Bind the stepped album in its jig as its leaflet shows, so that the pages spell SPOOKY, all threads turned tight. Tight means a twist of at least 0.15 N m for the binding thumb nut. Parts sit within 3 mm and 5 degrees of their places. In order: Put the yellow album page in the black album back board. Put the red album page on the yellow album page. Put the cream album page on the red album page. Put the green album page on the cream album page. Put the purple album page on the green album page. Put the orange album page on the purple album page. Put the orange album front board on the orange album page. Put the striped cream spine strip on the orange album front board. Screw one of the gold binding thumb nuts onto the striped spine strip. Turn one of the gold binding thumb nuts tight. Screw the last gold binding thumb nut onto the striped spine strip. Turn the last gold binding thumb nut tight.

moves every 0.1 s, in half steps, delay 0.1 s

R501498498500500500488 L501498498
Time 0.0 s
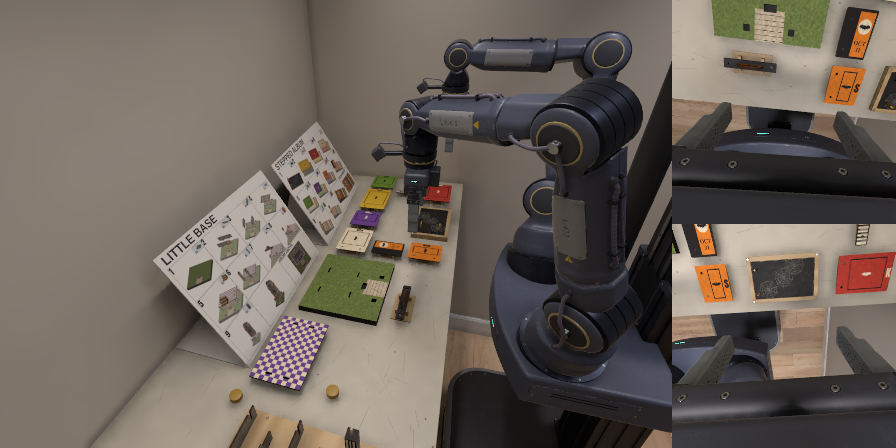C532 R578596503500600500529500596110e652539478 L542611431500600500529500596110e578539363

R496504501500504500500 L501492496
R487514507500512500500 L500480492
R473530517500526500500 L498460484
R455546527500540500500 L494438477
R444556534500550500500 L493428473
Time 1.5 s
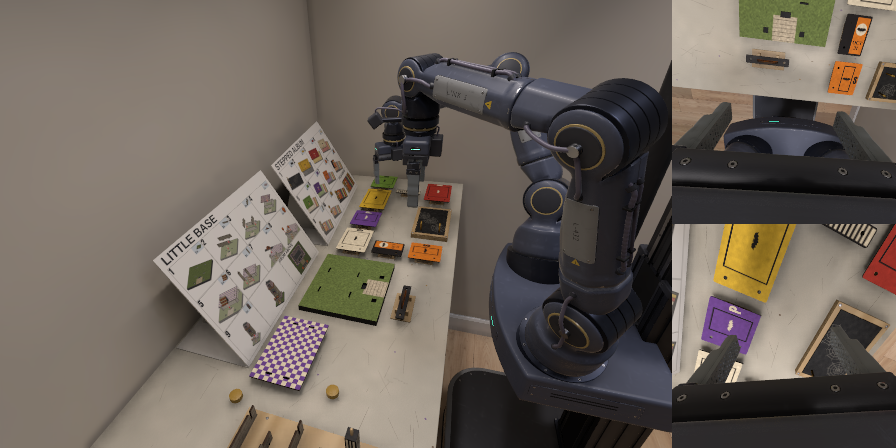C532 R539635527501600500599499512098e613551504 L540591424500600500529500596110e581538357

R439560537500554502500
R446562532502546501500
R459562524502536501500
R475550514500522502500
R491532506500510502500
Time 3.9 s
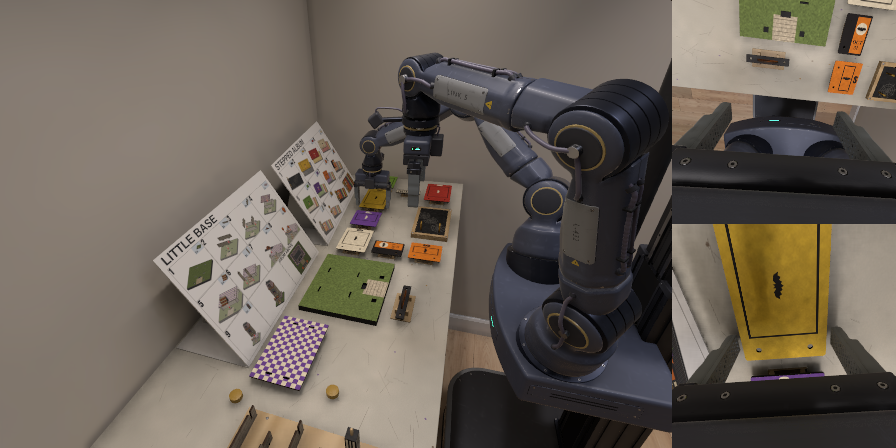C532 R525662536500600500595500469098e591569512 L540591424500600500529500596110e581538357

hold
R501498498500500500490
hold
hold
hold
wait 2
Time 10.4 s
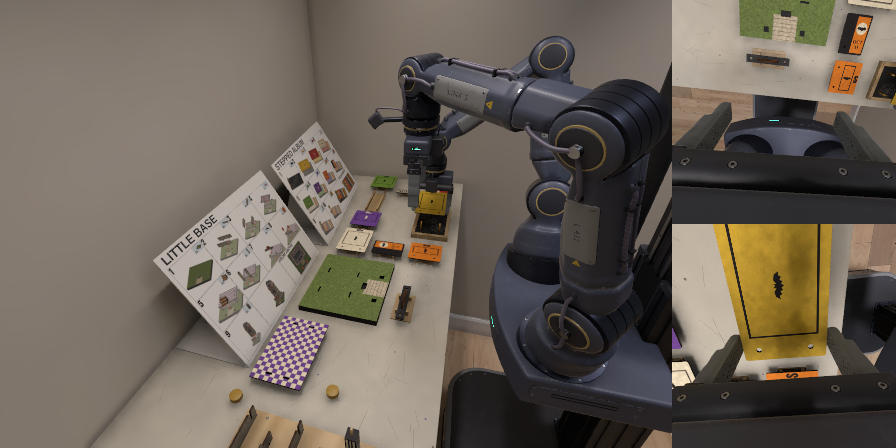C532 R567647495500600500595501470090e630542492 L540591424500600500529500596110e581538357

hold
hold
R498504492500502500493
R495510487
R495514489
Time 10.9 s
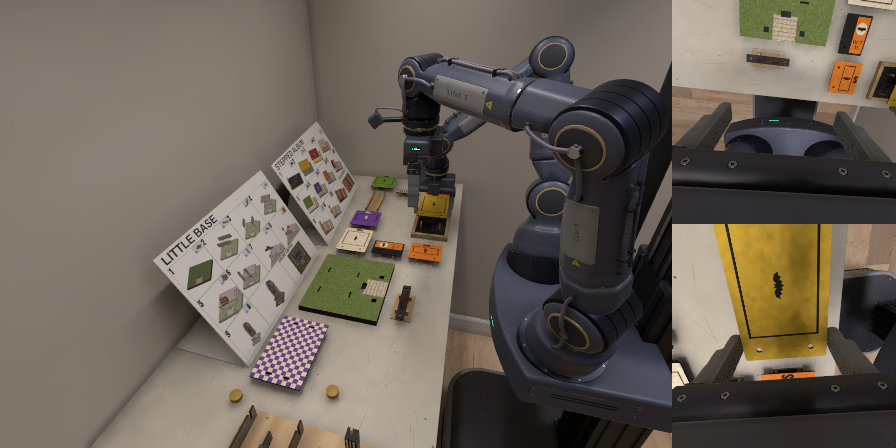C532 R567648494500600500595500469090e630542492 L540591424500600500529500596110e581538357

R499516494500500500504
R501516498
R502514500
R502514500
R502518500
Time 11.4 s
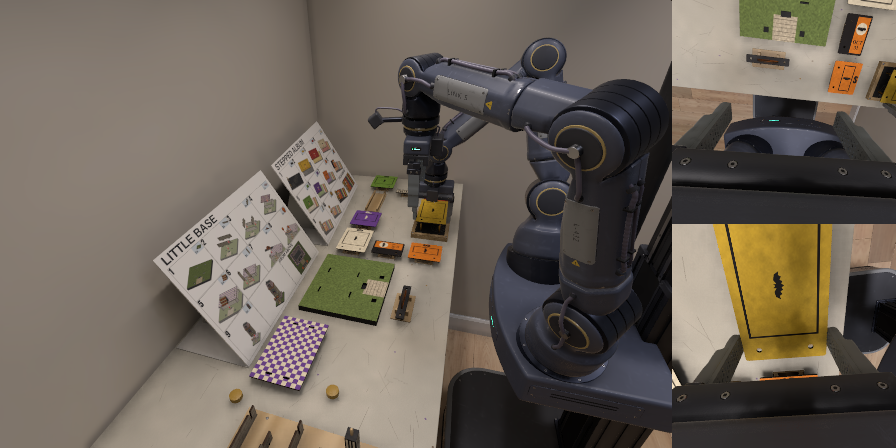C532 R567653493500600500595500469089e626543493 L540591424500600500529500596110e581538357

R502522500
R501526498
R501526498
R500524498
R500516500
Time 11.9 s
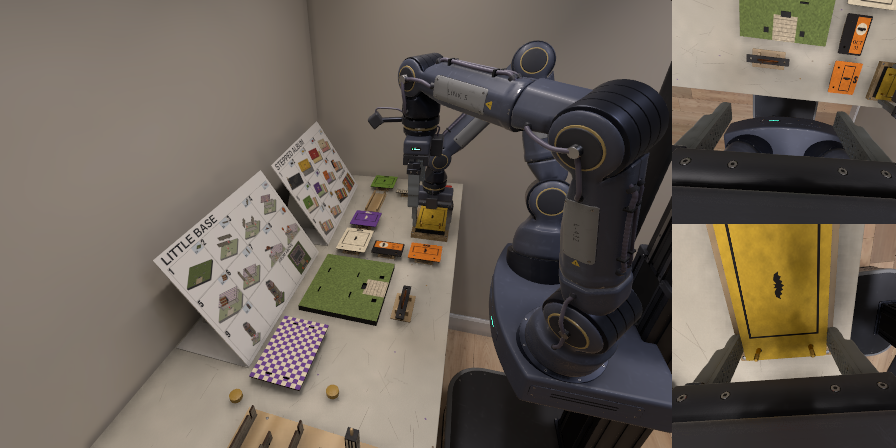C532 R567659493500600500595500469089e621544495 L540591424500600500529500596110e581538357

R502504500
hold
hold
R502500500500500500510
R502500500500500500509
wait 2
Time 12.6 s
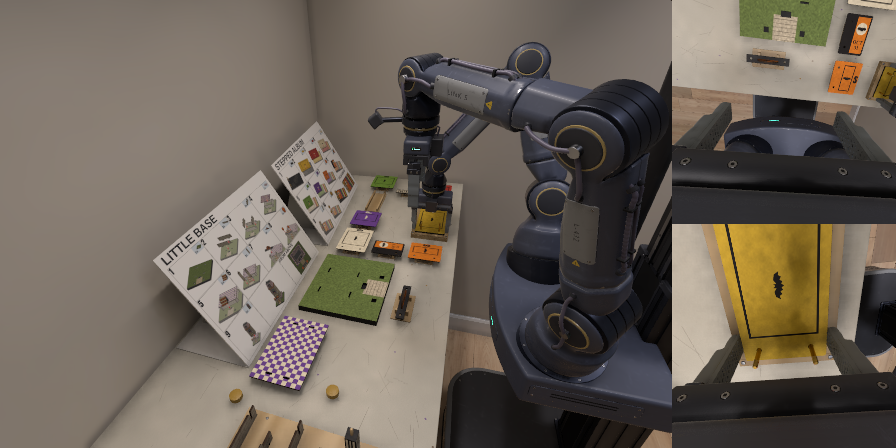C532 R567661493500600500595500469089e619545495 L540591424500600500529500596110e581538357

hold
hold
R501490498
R501472498
R505454513
R516442539
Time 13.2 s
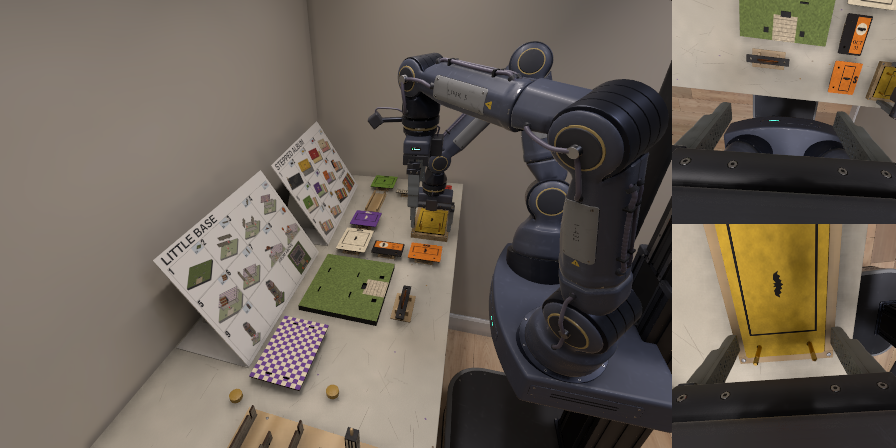C532 R567659493500600500595500469098e621544495 L540591424500600500529500596110e581538357

R525450568
R532474591
R537494602
R538500608502500500500
R537500604
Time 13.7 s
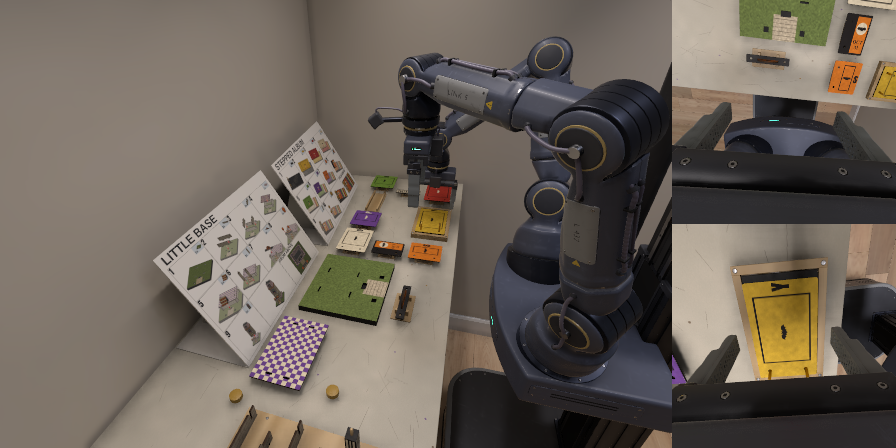C532 R573650512500600500595500469098e631542493 L540591424500600500529500596110e581538357

R537500602
R536504598
R530512583
R523520560
R510524526e492514525
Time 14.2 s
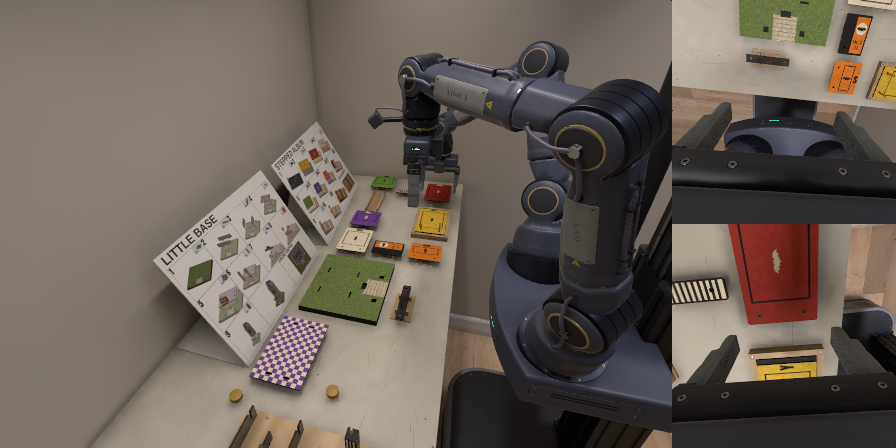C532 R582651539500600500595500469098e629545498 L540591424500600500529500596110e581538357

R504520507
hold
hold
R501498496
hold
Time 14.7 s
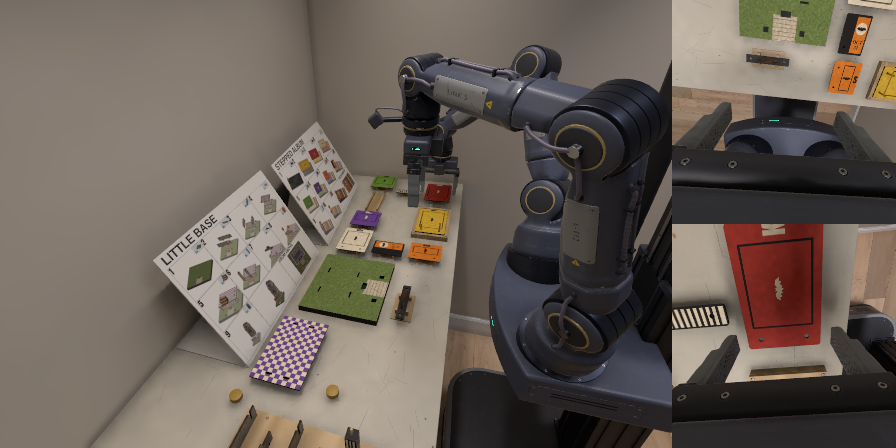C532 R584656543500600500595500469098e628547501 L540591424500600500529500596110e581538357

R501506498
R500518500
R500526500500502500500
R500526498
R501520498
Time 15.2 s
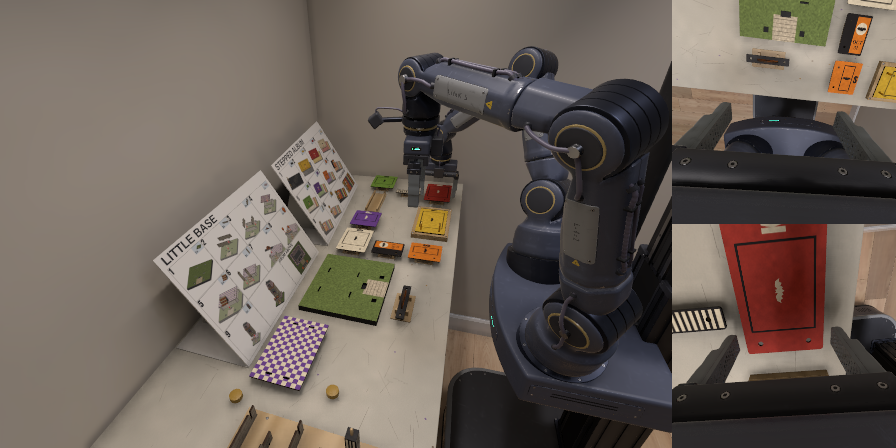C532 R583659543500600500595500468098e626548503 L540591424500600500529500596110e581538357

R501508498
hold
hold
R500498498500500502490
hold
hold
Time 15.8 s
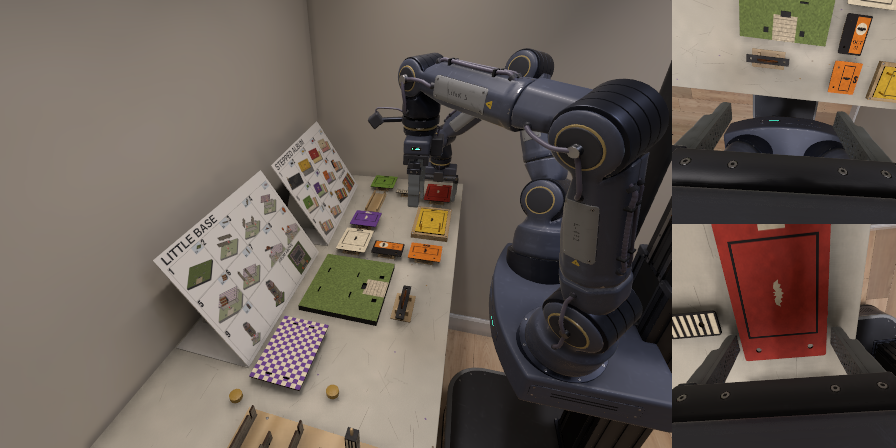C532 R583662543500600500595500468098e625549504 L540591424500600500529500596110e581538357

hold
hold
hold
R501488498
R501472498
R498448492
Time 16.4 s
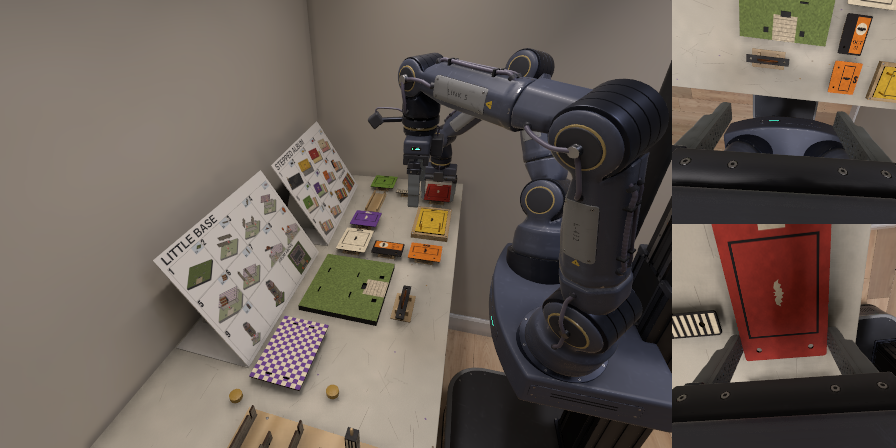C532 R583661543500600500595501468090e625549504 L540591424500600500529500596110e581538357

R495422481
R487428454
R476458419
R469486398
R466496391
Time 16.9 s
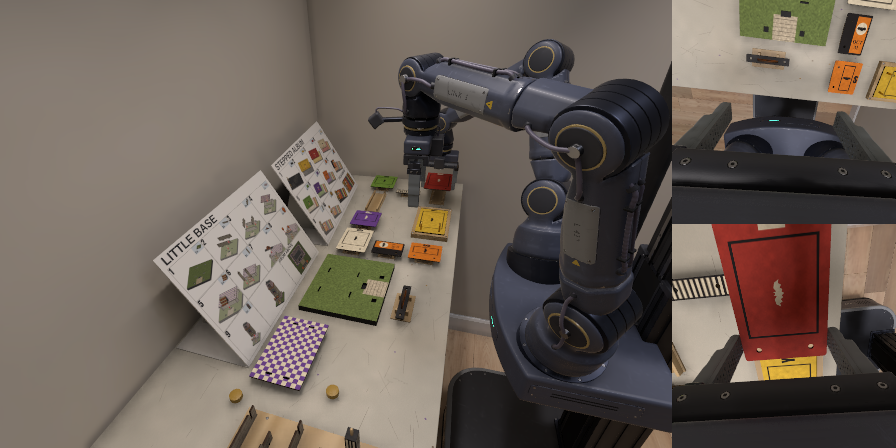C532 R580647533499600500595501468090e632543495 L540591424500600500529500596110e581538357

R466498391
R467498391
R470498400
R471500406
R479504429
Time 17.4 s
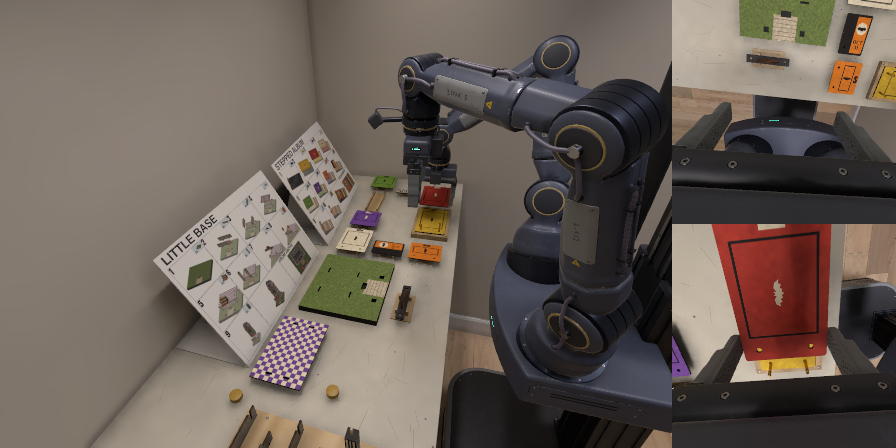C532 R571646505500600501595501468090e633542491 L540591424500600500529500596110e581538357

R488510460
R496510482498500500500
R500506492
R501500498
hold
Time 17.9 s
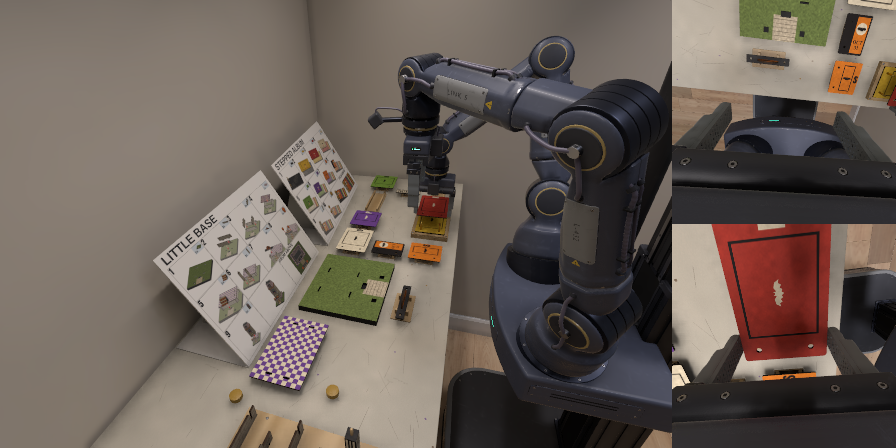C532 R568648495500600500595500468090e630542492 L540591424500600500529500596110e581538357

hold
hold
R498504492500500500493
R494508485
R497514486
R500516492500500500504
